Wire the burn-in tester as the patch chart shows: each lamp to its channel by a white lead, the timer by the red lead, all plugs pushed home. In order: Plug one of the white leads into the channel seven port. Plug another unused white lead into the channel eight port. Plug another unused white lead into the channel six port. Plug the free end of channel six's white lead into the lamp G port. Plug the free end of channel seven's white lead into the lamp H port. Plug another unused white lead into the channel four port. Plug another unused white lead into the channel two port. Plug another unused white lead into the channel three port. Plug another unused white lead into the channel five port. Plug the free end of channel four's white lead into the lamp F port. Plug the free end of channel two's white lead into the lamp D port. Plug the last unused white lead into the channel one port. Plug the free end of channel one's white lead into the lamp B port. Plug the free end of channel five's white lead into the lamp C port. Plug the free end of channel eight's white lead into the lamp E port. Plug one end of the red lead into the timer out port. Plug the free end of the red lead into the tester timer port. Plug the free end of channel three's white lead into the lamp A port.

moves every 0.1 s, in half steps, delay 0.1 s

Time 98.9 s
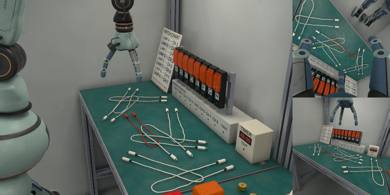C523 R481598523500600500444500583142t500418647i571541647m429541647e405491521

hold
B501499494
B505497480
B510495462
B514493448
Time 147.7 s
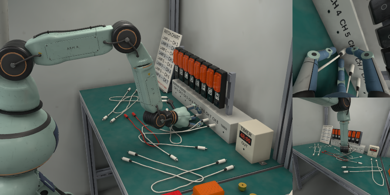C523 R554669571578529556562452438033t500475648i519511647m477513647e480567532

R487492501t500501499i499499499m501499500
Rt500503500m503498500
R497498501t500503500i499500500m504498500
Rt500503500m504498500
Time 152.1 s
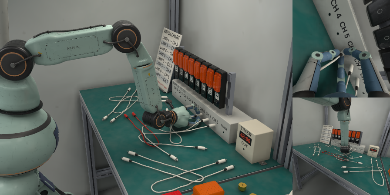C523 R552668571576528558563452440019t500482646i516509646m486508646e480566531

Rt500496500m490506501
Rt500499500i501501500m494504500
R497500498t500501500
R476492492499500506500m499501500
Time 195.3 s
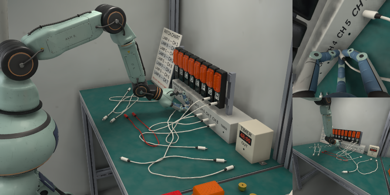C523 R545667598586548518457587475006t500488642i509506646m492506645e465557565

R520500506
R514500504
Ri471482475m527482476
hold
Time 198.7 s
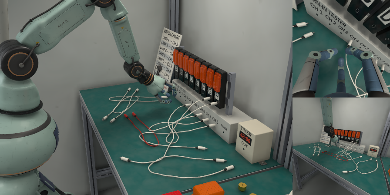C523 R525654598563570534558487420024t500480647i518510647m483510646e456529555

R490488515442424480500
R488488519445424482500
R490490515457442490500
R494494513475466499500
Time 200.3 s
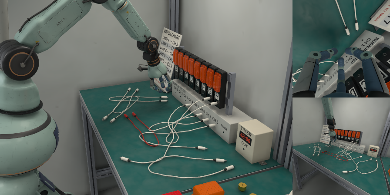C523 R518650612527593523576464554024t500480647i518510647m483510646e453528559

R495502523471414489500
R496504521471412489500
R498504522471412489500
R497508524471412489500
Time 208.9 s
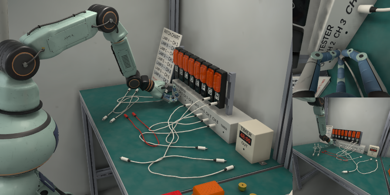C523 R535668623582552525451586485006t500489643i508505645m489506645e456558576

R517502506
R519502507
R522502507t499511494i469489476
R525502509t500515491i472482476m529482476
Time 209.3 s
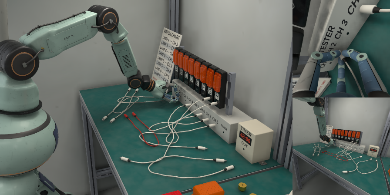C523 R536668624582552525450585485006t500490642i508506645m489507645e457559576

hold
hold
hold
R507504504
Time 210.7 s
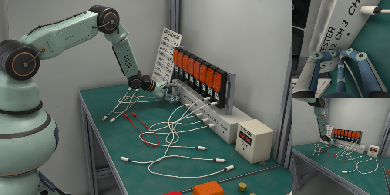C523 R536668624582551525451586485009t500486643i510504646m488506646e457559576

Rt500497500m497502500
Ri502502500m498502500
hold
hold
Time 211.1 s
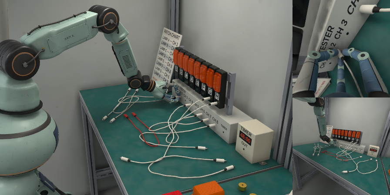C523 R536668624582552525451586485016t500483643i512506646m485508646e457559576

R488494497499500502500
R465486488496498507500
R437470477499506513500t500500501i505503500m498501500
R411450465508526521500t500498502i506504500m497502500
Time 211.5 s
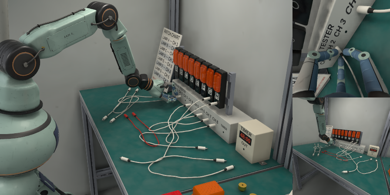C523 R528665621579556524446583484017t500483643i513507646m484508646e454551576

R401440459520548529500t500497503i505504501m497502501
R402440457529564532500t500497502m498502501
R409448460532574532500i498499500m502500500
R413454458535578534500t500505498i491495496m509495496
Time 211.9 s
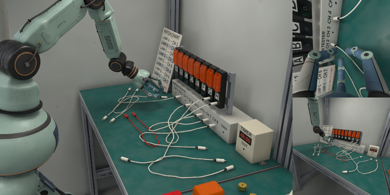C523 R510654613573568506432571519025t500480646i518510646m482510647e445535575

R412462457535580534500t500502500i497498499m503498499
R413468455535582534500t500500501i502501501m498501501
R415478454535582534500
R415486451534582533500
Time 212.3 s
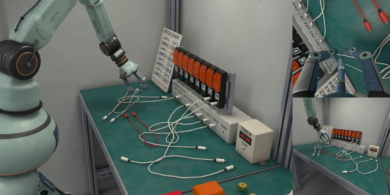C523 R489646601550586488451540578022t500481647i516509646m484509646e434518568

R415494451531584533500t500499500
R416504453527586536500
R418522454523588535500
R424542455515588536500
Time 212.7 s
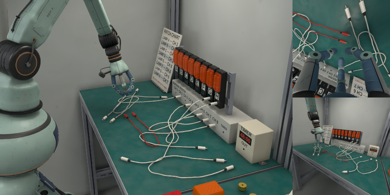C523 R470647591519597485503515599024t500480647i517510647m482510647e433512561

R440556465509576531500
R460566477503558525500
R480558487501536517500
R492540495499518509500
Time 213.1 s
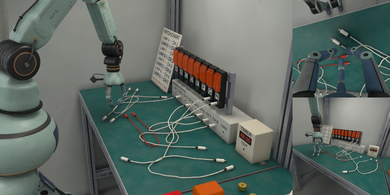C523 R460658585496599485541516590024t500480647i517510647m482510647e438517562

R498518499500504504500
hold
R500500500
hold
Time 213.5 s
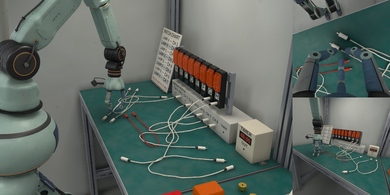C523 R460662585492599485544517588024t500480647i517510647m482510647e442521564

hold
R500510488
R499518478498500499500
R500522474
R500522477
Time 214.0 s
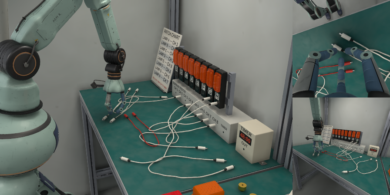C523 R460665581492598484544518588024t500480647i517510647m482510647e444522564

R501520484
R500516496
hold
R500502500
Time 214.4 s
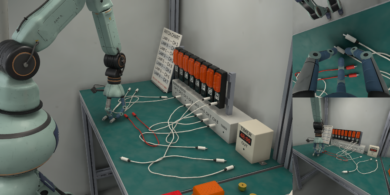C523 R460668579492598484544518588024t500480647i517510647m482510647e445524564

hold
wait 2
R500506500
R498512499500498500500
R498514499
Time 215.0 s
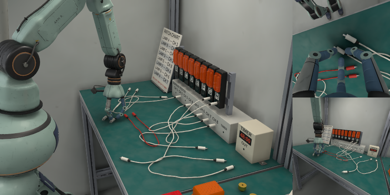C523 R459670579492598484543518588024t500480647i517510647m482510647e446525565

R500512500
R499508497
R499508494
R497508493
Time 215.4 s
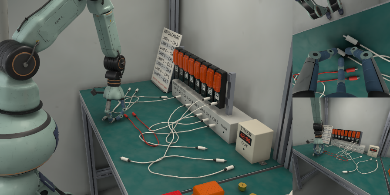C523 R459671579492598484543518589023t500481646i517510647m482510647e446526565

R497510493
Rt500498502
Rt500502501i496498500m504498500
R500508500t500498501
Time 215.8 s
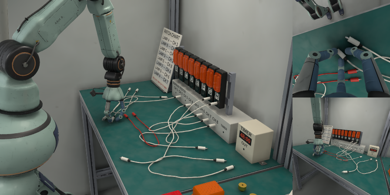C523 R459671578492598484543518589023t500481646i517510647m483510647e447526565

Ri496498500m505497500
Ri496497500m505497500
Ri496497500m505497500
Ri495497500m505497500
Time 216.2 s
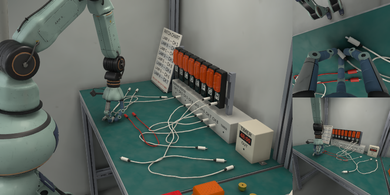C523 R459671578492598484543518589016t500480645i513507647m488507647e447526565

Ri498499499m502499499
Rt500504499i492496496m508496496
hold
Ri493497496m507497496
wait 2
R505482503505500496500t500504499i492495495m508495495
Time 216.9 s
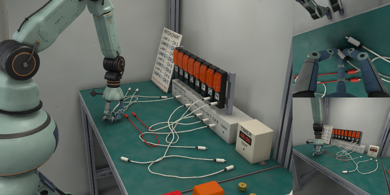C523 R459671578492598484543518589014t500481645i511506647m489506647e447526565

R513458506507496493500
R528448513501470487500t500505498i490495495m510495495
R544448520493442481500t500505498i489495495m511496495
R554460527485428479500t500506497i488495494m511496494
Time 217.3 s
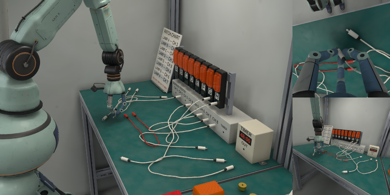C523 R465662580504599484524514596011t500483645i511505646m490504646e441519562

R560472528480424478500t500506497i487495493m512495493
R560482528476426478500t500506497i486494492m514495492
R562488529474424477500t500506498i485494491m515495492
R564494530473426476500t500507498i484493490m516494491
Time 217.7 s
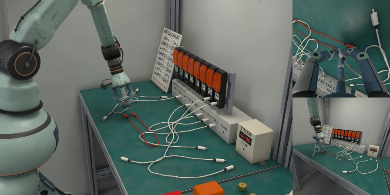C523 R478657586530593479473530591009t500484644i511504646m491504646e438520567

R566498530472428473500t500507497i483493489m516494490
R568502531470428472500t500508496i482492488m517493489
R571504533470428472500t500509495i481492488m518493488
R576508533471430470500t500510495i480491487m519493488
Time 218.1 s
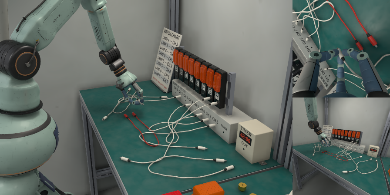C523 R494657593557581484439554558008t500485644i510504645m491504645e440526572

R579514533472432469500i479491486m520492487
R581518532474434470500t500511494i478491485m521492486
R586522535475434468500t500512494i477490484m522492485
R592526534479436466500i476490483m523491484
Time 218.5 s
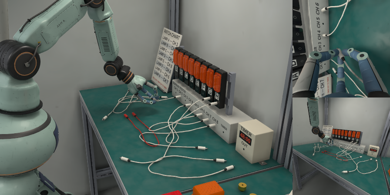C523 R512660601576565503436575513008t500485644i510504645m491504645e448537573

R595532533483440466500t500513493i475489482m524491483
R582534528489452472500i474488482m525490483
R566532522495464478500t500514492i474488480m526490481
R544522513500480486500t500515492i473488480m527490481
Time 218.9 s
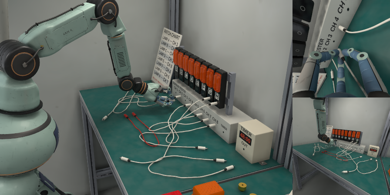C523 R530666608582550527453587485007t500486643i510505645m491504645e459552570

R523512505i472487479m528489480
R509506501t500514492i473488480m526490481
R503502499501500498500t500510495i477490485m522493486
hold
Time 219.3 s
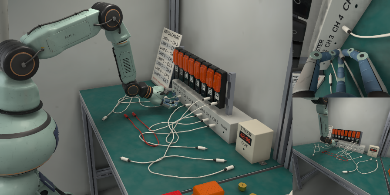C523 R533668609583547530456588484007t500486643i510505645m491504645e461555570

hold
R509502501500498500500t500510495
R517502503499496502500
R521502504500494504500
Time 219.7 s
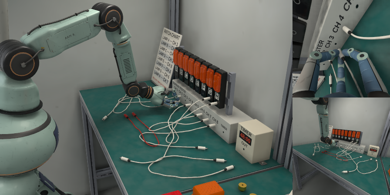C523 R534668609583547530456588483007t500486644i510505645m491504645e461556569

R520502506
R516500505499498502500
R512500503i476491484m523493486
R512500503
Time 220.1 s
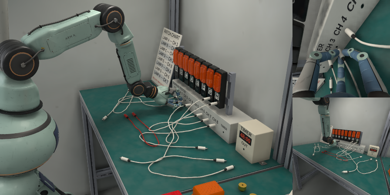C523 R538668610581549532455587482007t500486644i510505645m491504645e463556568

R510500504
R510500504t500511494i475489482m525492483
R514502504t500513493i472488479m527491480
R517502506t500515492i470486476m530489477
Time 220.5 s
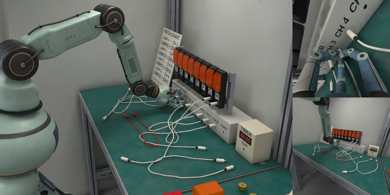C523 R540668611581549532455587482007t500487643i510506645m491505645e463557567

R519500507t500515491i469485474m531487475
R522500507t500514492i469484474
R524502508i470484475
Rt500514492i473481476m527481476
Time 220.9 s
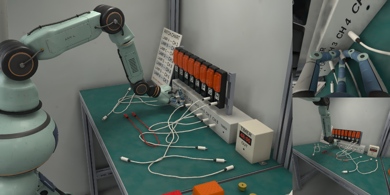C523 R541668612581549532455587482006t500489641i508508645m493507645e463558567

hold
R511504505
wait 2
R513504506i473482477m527483477
R515504507501500498500
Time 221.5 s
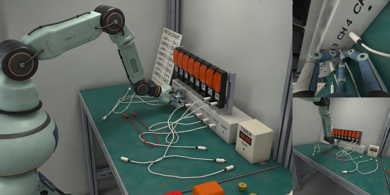C523 R542668612581549532455587482006t500488641i508508645m493506645e463558567

R519504507
R521504508
R524504510
R527504510
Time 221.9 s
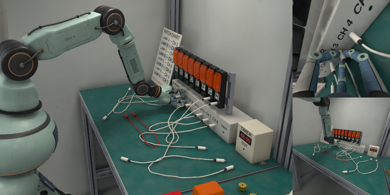C523 R542668612581548533455588482006t500489641i508509645m493507645e463559567

R529504511
R529506511
hold
hold
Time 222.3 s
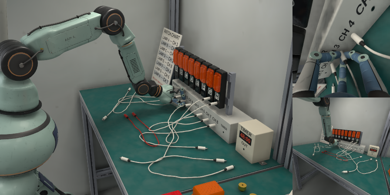C523 R543668612581548533456588482006t500491638i505512644m494509644e464559567

R517508506
R510508504
R506508501
R506506501
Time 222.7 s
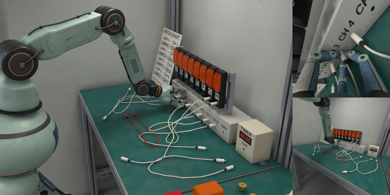C523 R543668612582547533456588482006t500491639i505511644m494509645e464559567

R506506501
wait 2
Rt500506497i487488490m514490490
Rt500501500i499500500m501500500
Rt500498500i502501500m498501500
Rt500497501i502502500m498501500
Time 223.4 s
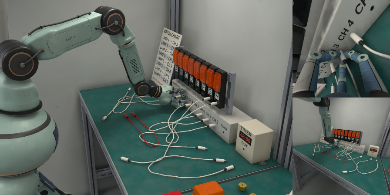C523 R543668612582547533456588482007t500490639i506512645m493509645e463559567

hold
hold
R492500497498500503500t500497502
R471490489496498507500
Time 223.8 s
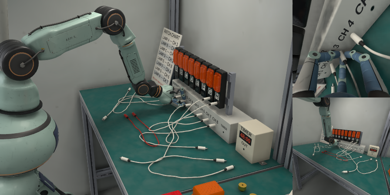C523 R543668612582548532456588482011t500488639i508513645m492510645e463558567

R444474477500504512500
R421454460507516519500t500501500
R422446451521534523500t500505499i500499499
R437448449539554524500t500500502i507500500m493502500
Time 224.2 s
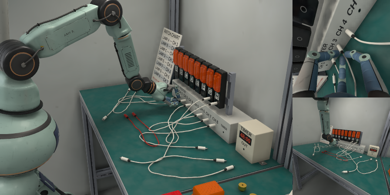C523 R530661606578555528446583488012t500487640i508514645m491510645e457542566

R456456449549568524500t500492507i509497502m491500502
R470462450552574518500
R477466450553578514500t500494504
R481468448552578511500m499500500
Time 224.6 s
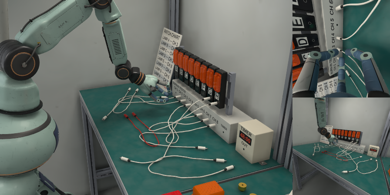C523 R521652594579560509442568545023t500481646i516511647m483510647e451531565

R486470447554578508500
R492474445554578503500
R496476446552580500500
R499476445552582497500
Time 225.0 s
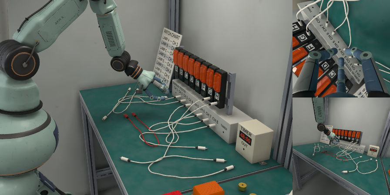C523 R519646582576565489481538591024t500480647i517510647m483510647e447524562

R501478446553582495500
R503480446551580494500
R506484445547580492500
R509484444547580489500
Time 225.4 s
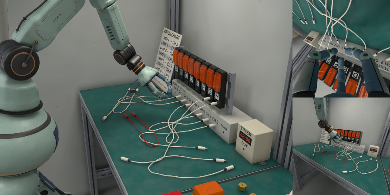C523 R519641570566570472539500592024t500480646i517510647m483510647e447521558

R509486444546580486500
R512486444545580485500
R513488445543580484500
R514490443541582483500
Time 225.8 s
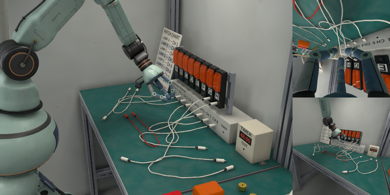C523 R521638558552576460582468548024t500480646i517510647m483510647e449518552

R514492443541582483500
R517492442539582482500
R519492443538582481500
R520496442536582480500
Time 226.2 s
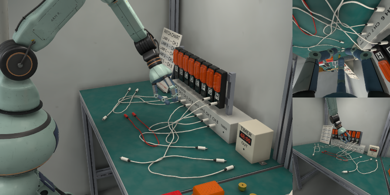C523 R524637545536583457586452480024t500480646i517510647m483510647e452518544

R521498440536582480500
R521498440533582481500
R523500441533586481500
R525502440533586481500
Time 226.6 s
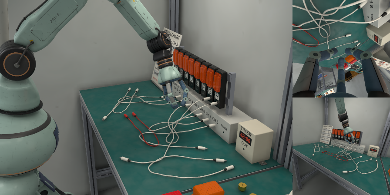C523 R529636533522589461547455424024t500480646i517510647m483510647e456519536

R527504439532586480500
R527506439531584481500
R528510440529584483500
R531514439529584483500
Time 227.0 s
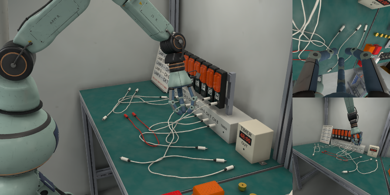C523 R534637520513595472484474405024t500480646i517510647m483510647e461521527

R535518440529586483500
R535520440531586484500
R539526442531584484500
R540532443530584486500
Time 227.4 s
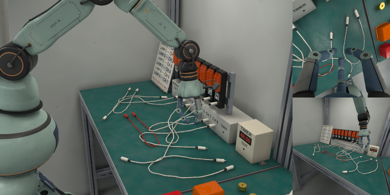C523 R541641509510598484432496427024t500480646i517510647m483510647e465526519

R545544448531584489500
R550556454532582490500
R550562465527568491500
R545564481519546493500
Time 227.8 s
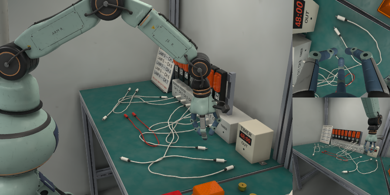C523 R552652497514599502402514490024t500480646i517510647m483510647e473541506

R532554494512526496500
R519534500505508496500
R509516501
hold
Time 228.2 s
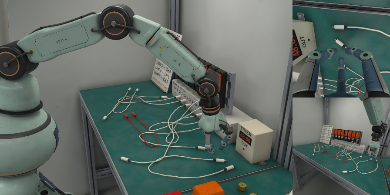C523 R558662495517598506402517508024t500480646i517510647m483510647e477550504

hold
hold
R511518493500502500500
R522534488
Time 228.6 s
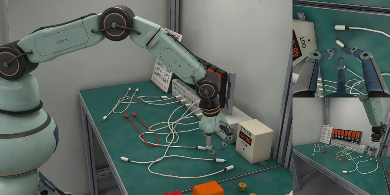C523 R559663495518598506402518508024t500480646i517510647m483510647e477552504

R518534490
R508520495498500499500
hold
R499502502
